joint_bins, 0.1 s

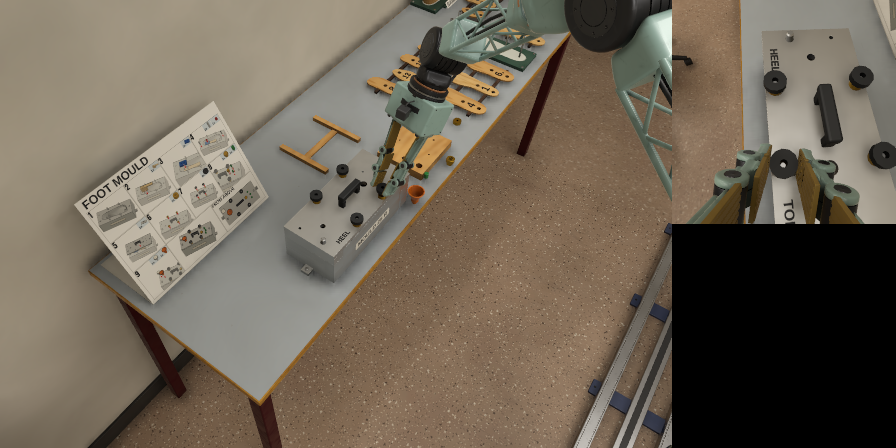R joints 28 56 80 31 55 -125, 882 -285 161, 10 42 -90, 97 -23 0, 30. Torso joints 204. Base. Camera 428 548 1187, 36 -50 -79, -81 -59 1

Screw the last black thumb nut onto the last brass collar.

128 129 128 128 128 128 29 128 128 128 128
